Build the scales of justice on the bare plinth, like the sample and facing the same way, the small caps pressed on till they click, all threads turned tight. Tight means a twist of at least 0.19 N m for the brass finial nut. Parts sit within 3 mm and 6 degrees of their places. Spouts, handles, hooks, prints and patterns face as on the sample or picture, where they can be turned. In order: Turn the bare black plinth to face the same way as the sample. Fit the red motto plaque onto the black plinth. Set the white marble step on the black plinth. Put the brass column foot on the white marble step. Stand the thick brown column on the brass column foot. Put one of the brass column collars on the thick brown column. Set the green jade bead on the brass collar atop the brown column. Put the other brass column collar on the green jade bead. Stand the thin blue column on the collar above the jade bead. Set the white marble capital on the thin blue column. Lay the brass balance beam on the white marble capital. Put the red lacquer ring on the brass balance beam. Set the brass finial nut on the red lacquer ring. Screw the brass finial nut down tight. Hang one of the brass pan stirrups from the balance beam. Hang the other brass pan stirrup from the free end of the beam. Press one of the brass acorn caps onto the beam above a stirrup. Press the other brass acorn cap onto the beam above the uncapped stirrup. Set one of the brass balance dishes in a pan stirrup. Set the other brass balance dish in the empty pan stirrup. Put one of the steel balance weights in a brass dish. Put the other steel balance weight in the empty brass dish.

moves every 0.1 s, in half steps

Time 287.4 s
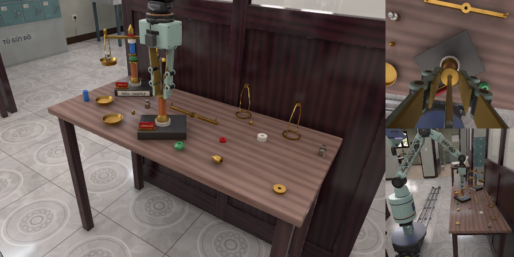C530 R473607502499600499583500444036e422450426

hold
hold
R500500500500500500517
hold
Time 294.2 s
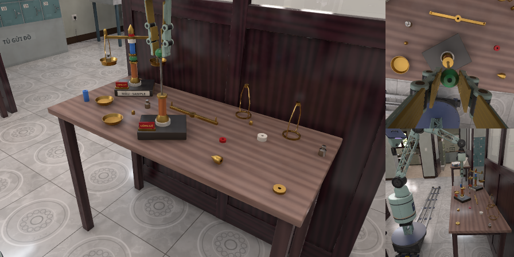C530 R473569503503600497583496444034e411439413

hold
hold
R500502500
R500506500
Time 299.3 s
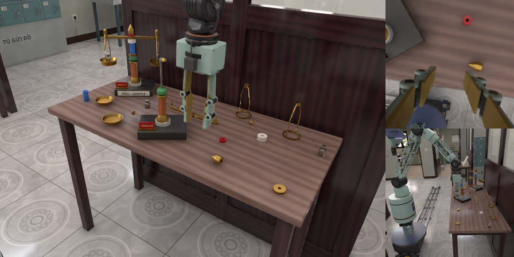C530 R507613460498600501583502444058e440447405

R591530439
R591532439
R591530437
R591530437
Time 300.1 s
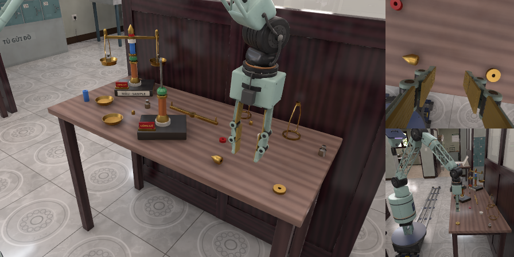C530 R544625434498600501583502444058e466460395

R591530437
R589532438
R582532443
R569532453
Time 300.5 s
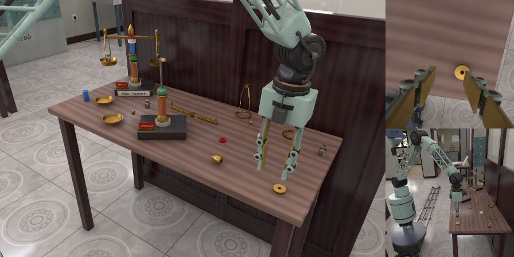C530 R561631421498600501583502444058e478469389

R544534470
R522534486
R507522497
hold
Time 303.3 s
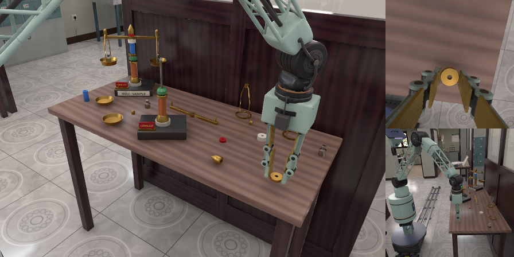C530 R561632423501600500583500444037e478469390

R432430560
R427434564
R428432566
R428432566
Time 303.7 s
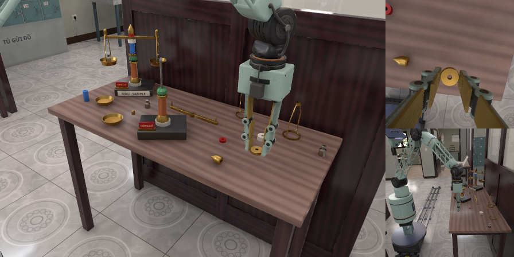C530 R546618436502600499583497444037e463458395

R426434566501500502500
R426436566
R427434568
R426438566
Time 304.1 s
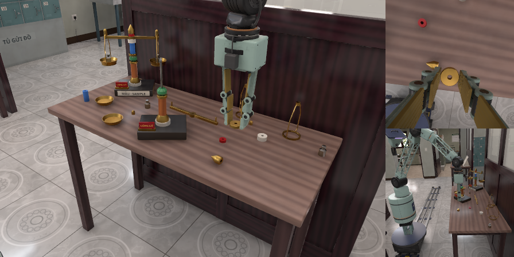C530 R531604450503600499583497444037e449449398

R424440567
R425440569499500503500
R425442569
R423444570
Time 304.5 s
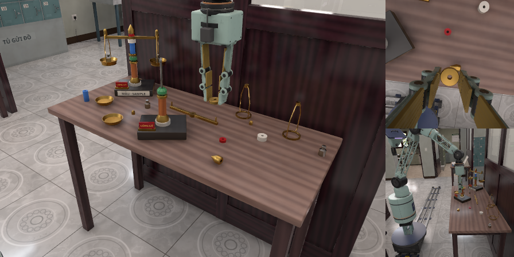C530 R515591464503600498583496444037e436443402

R421446571
R421448571501498502500
R422450572
R420450573501500502500
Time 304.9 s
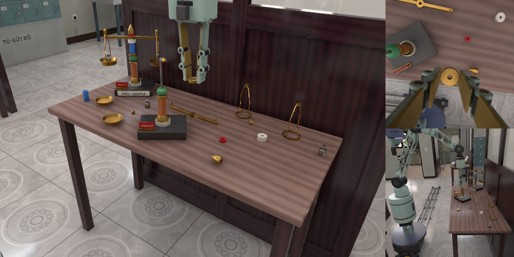C530 R499580479504600497583495445037e424440405

R420452573
R422452572
R422454572501500502500
R424460567
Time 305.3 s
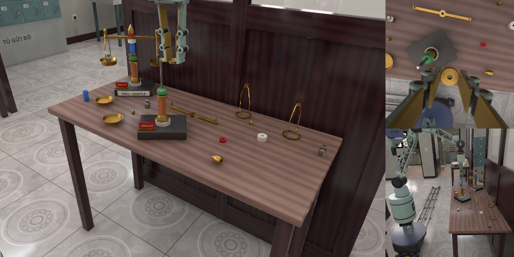C530 R483570493504600497583495444037e415438409

R433472561
R456498540
R481520521
R496524506
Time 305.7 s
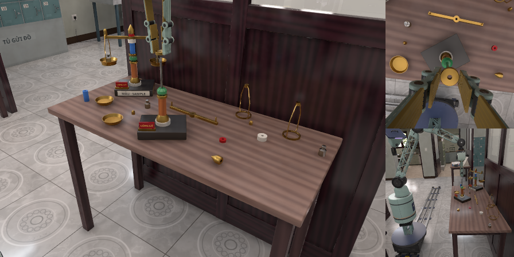C530 R473568502505600497583494444037e411438413

hold
hold
hold
hold
R500502500
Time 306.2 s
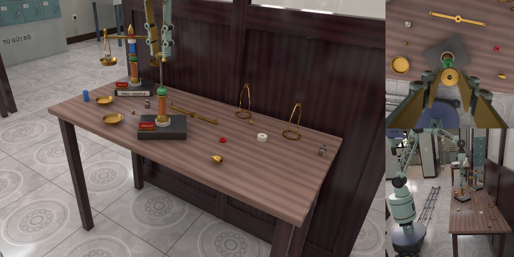C530 R473570503503600498583496444037e411439413

R500506500
R500508500
R500510500
R498510501
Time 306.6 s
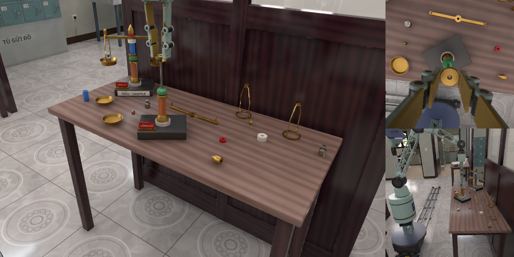C530 R473572503503600498583496444037e411439414

R499512503
R498510501
R500512500
R500512500502500506500
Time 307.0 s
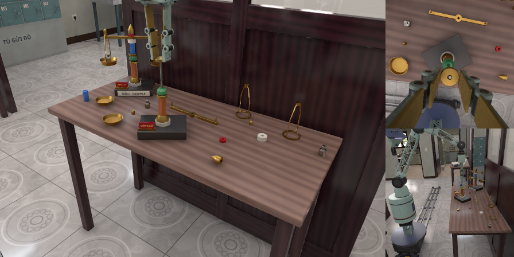C530 R473574503503600498583496444037e412439414

R503512501505500507500
hold
R502502499503500501500
R501500502500500500500
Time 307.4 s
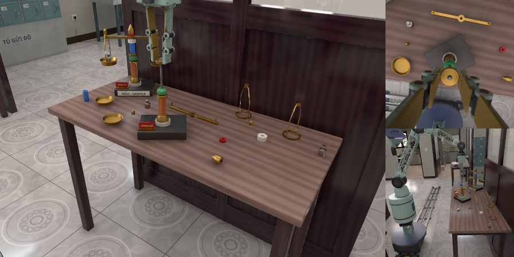C530 R473575502500600500583500444037e413440414

hold
R501502502
R500514500
R500534500
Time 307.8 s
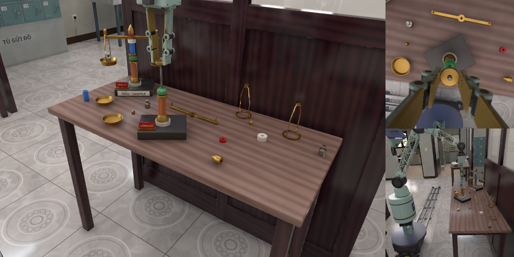C530 R473576502500600500583500444037e414440414

R500556500
R500572500
R500576500
R501572502
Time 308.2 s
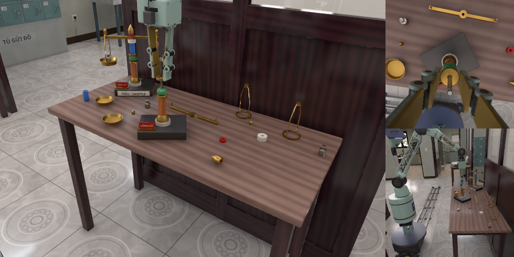C530 R473592502500600499583500444037e417444419

R500552500
R500536500500500500500
R500516500
hold
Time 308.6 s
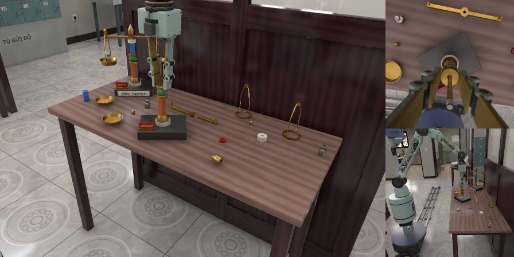C530 R473598503500600500583500444037e419446422

R500500500
hold
R500500500500500500517
hold
hold
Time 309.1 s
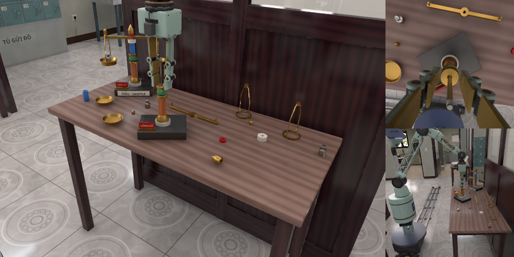C530 R473598503500600499583500444050e419446422

hold
hold
hold
R510494513
R520488531
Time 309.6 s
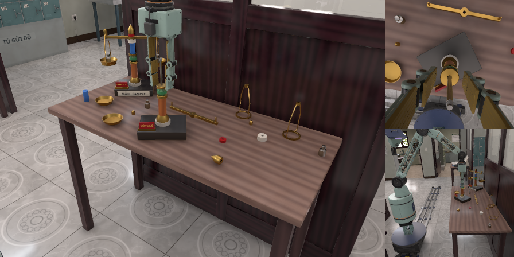C530 R474598503500600500583500444054e419447423

R525482554
R520480572
R482494575
R439514565
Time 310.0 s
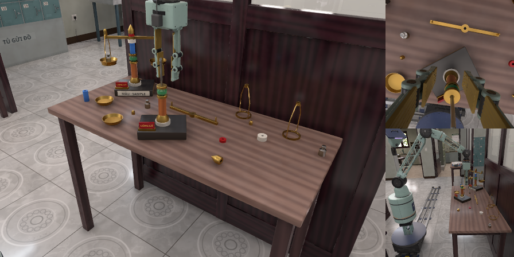C530 R476595516499600499583500444054e422452430

R408526559
R403528552
R403530548
R403530548
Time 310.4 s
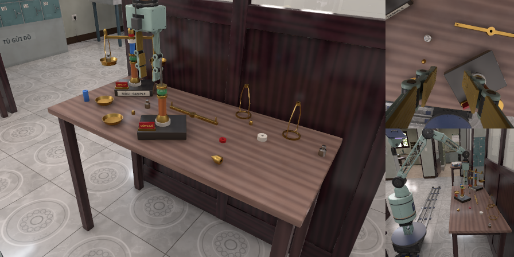C530 R456600528501600499583499444054e412454438

R403530548
R404528550
R404528550
R403528548
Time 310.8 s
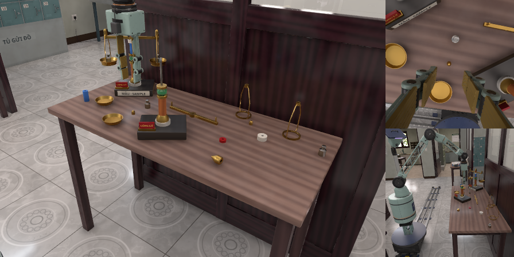C530 R436606538501600499583498444054e403457446

R401530549
R402530551
R404530550
R403530548
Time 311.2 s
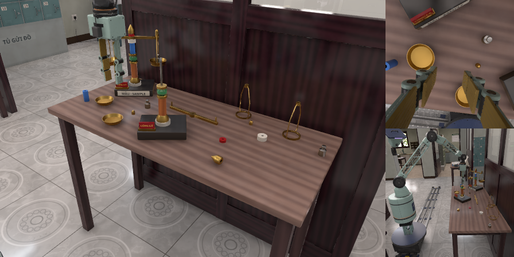C530 R416613549501600498583498444054e393462455

R403528548
R404528550
R404530550
R406530549
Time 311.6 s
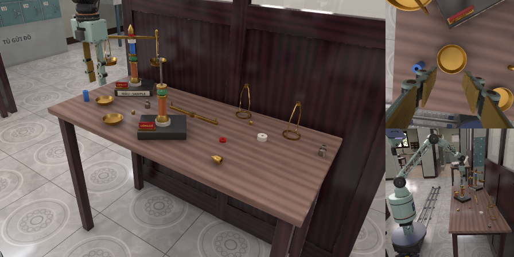C530 R396619559501600498583498444054e383469463

R414532543
R427532538
R454532524
R479532511505500502500
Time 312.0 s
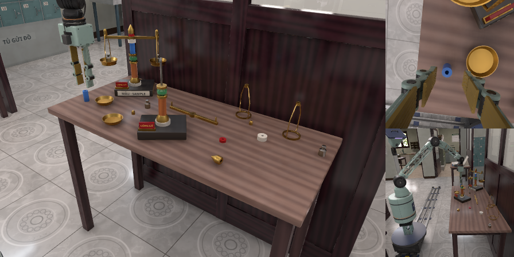C530 R380625567501600498583498444054e374476470

R496522502
hold
R503498501501500502500
hold
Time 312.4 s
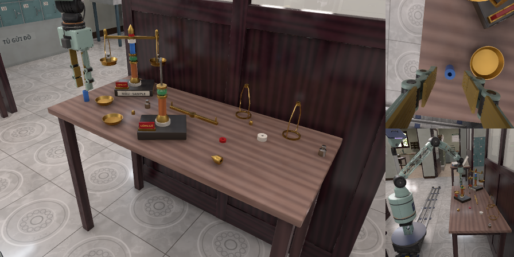C530 R380628567500600500583500444054e374476470

hold
R499510498500500500490
R499522498
R500534500
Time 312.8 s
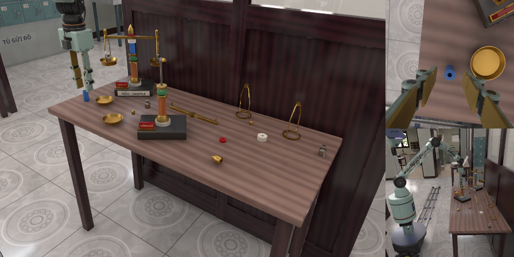C530 R380630567500600500583500444050e375477471

R500536500
R500532500
R499526498
R500514500
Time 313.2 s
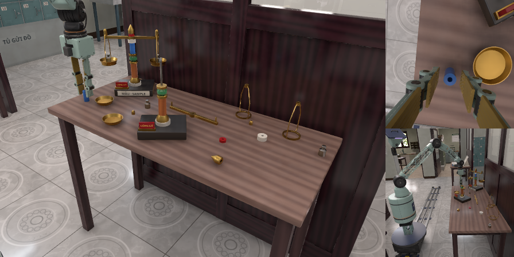C530 R380637567500600500583500444044e375480474

hold
hold
hold
R500500500500500500477
hold
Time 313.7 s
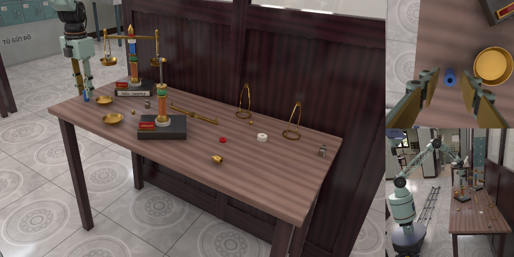C530 R380638567500600500583500444044e375481474

hold
hold
hold
R500500500500500500496
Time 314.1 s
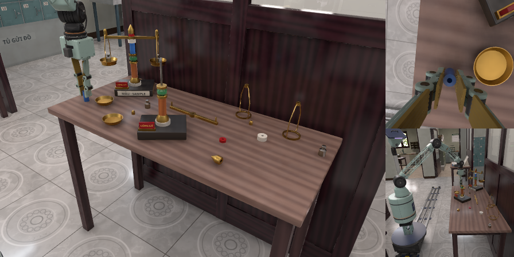C530 R380638567500600500583500444023e375481474

hold
hold
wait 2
R501482497
R507464495
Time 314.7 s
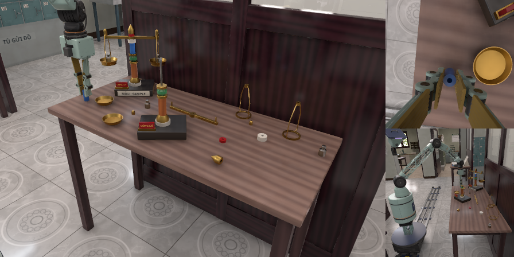C530 R380635567500600500583500444023e375480473

R522444484
R541438474
R559434460
R571438452497500499500
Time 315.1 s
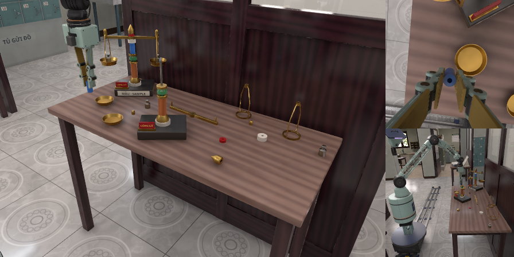C530 R389622560500600501583501444023e379471465

R578444447
R578440447
R576440448
R575442446
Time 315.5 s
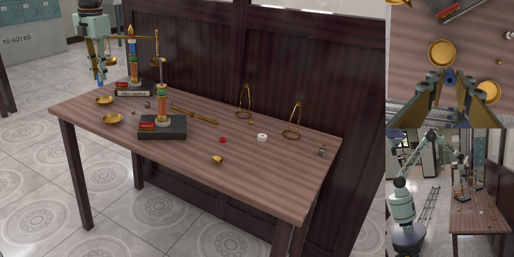C530 R403612551500600501583500444023e387460454

R578442447497500497500
R578442447
R578442447495500498500
R578440447
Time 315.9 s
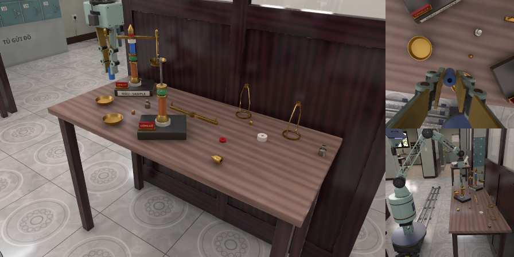C530 R421598538500600500583500444023e393452442

R578442447
R578442447497500497500
R578442447496500495500
R578440447
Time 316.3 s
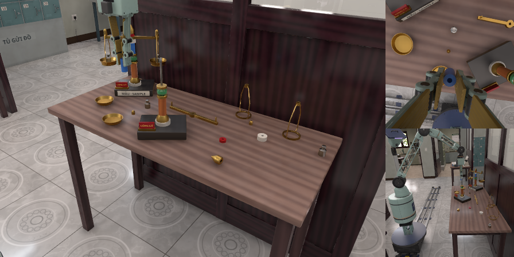C530 R437586527501600500583499445023e399445431

R578442449
R580442448
R578442447
R578440447497500497500
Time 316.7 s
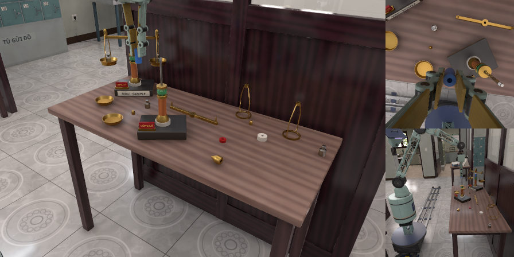C530 R453573516502600499583498445023e404441421

R578442447
R578444449
R573452451497502497500
R563466458
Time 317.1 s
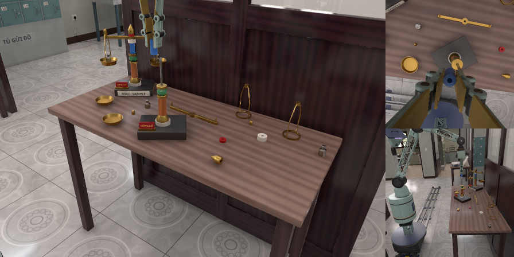C530 R468562505502600499583498444023e408437412

R541494474
R521518489
R506522498
R502508499498498496500
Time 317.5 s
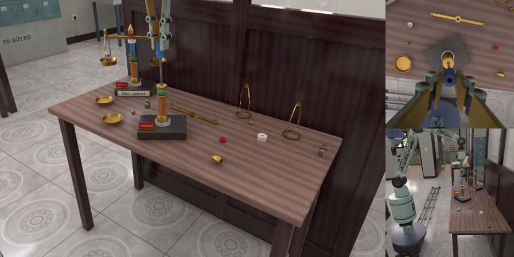C530 R472565502503600497583496444023e410438412

hold
hold
hold
R499502503
R499504503
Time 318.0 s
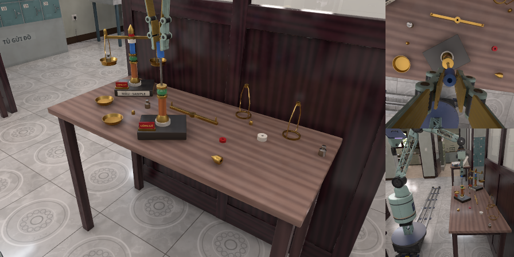C530 R472565503504600498583495445023e410438412

R501508502
R500510500
R500512500
R498512501
